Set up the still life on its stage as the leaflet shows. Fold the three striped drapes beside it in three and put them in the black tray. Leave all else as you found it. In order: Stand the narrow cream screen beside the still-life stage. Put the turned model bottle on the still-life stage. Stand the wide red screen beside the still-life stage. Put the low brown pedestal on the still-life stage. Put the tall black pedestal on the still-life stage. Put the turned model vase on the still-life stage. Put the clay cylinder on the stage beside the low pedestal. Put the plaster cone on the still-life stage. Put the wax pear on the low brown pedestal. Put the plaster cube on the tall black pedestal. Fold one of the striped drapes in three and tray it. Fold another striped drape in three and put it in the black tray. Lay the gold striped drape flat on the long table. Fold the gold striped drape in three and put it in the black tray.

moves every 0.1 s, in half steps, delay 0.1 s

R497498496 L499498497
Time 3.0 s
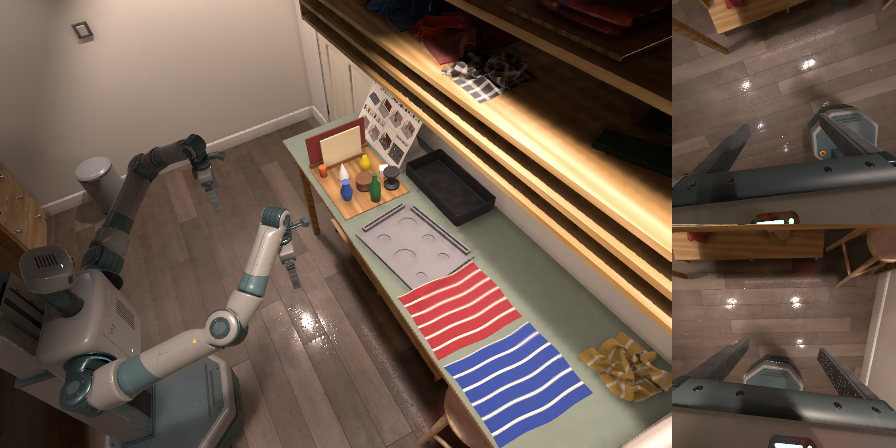C548 R435789458500600500529500404128e398756390 L350788554500600500529500404128e277758575

R495500493 L498498499
R490502485 L496502500500500500493
R483504472e512508466 L494506503e491496500
R473508458e519508442 L490510506500500500492e484496500
R462512437e524504413 L485514510e478500502
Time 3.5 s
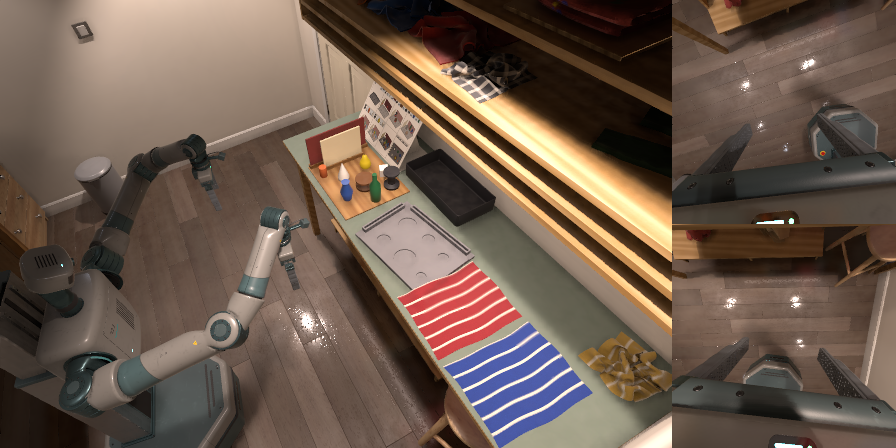C548 R433789456500600500529500404128e400757385 L350789554500600500529500404114e276758575

R451516420e525498390 L481520513500500500492e476508502
R441520405e520482371 L478524515
R434522396e511470357 L477528517501500498492
R431524390e501452356 L476530519
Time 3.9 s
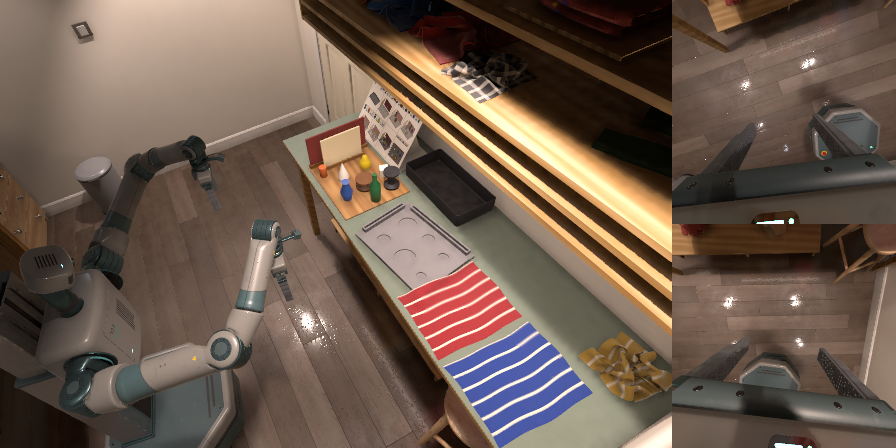C548 R428792447501600500529500404128e402756371 L348792556500600500528500404105e273759576

R429526389e489442356 L475530520500500500492
R429526386e483450362 L475530520
R429526386e483474371 L476530519500500500491
R429526386e484498378 L476532519
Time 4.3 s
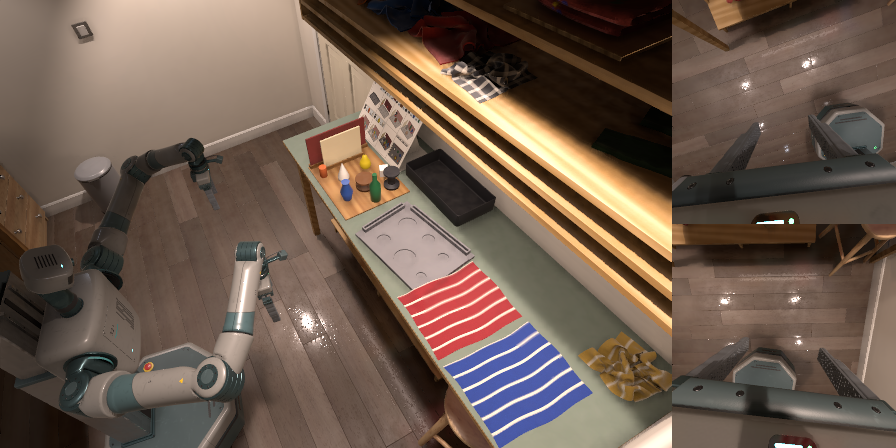C548 R417796430502600500529499404128e402748349 L344797560500600499528499404089e267762576

R429526389e482512385 L476532519502500501492
R430526387 L475530520
R429526389 L475530520502500501492
R430526387 L475530520
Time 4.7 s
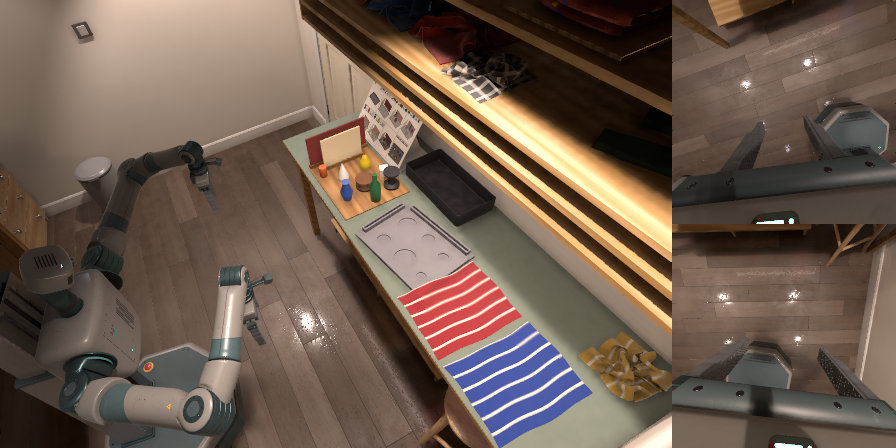C548 R406800413501600500528500404128e399748330 L341802563500600500529500404072e262764577

R432526388 L476530519501500498492
R432526388 L476530519
R432526388 L475530520500500500491
R429526389 L475532520500500500500
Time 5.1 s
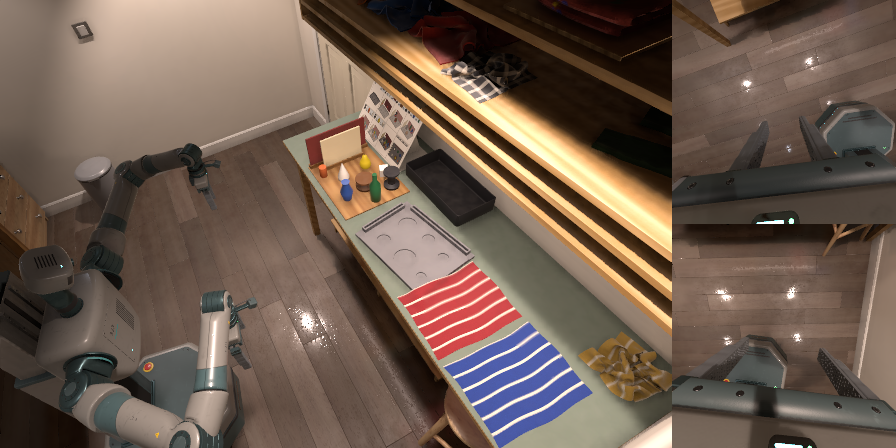C548 R396804396501600500528500404128e393752312 L337807566500600500528500404056e257767577

R429526389 L477532521500500500493
R433524391 L476530519
R435524395 L478528519500500500495
R441522405e433518407 L480526516
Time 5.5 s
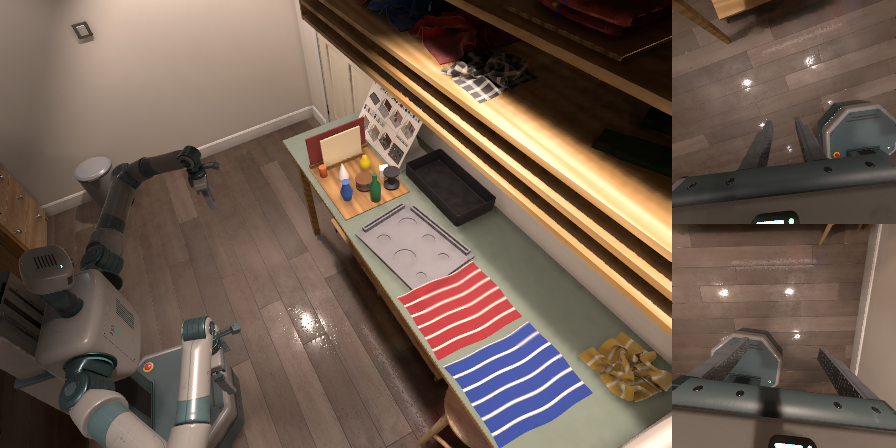C548 R385809379501600500528500404128e385756295 L333813570500600500529500404040e252770577

R449520416e437516421 L482522515
R458514435e449514439 L485518510
R469510453 L489512508
R480506470 L493508505
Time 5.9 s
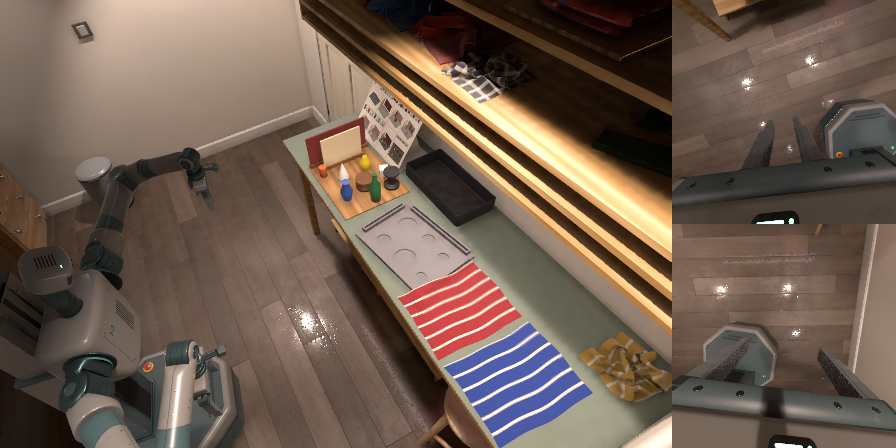C548 R377812366500600500528500404128e375759282 L330817572500600500528500404035e249771576

R489504482
R494502490500500500500 L497500501
hold
hold
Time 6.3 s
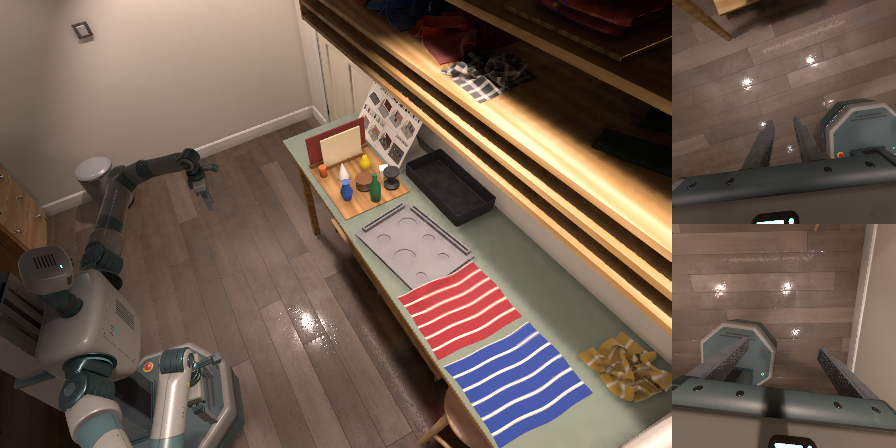C548 R374813362500600500529500404128e372760279 L330818573500600500528500404035e247772576

R498498499
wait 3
L497496496
R499498497 L497494496
hold
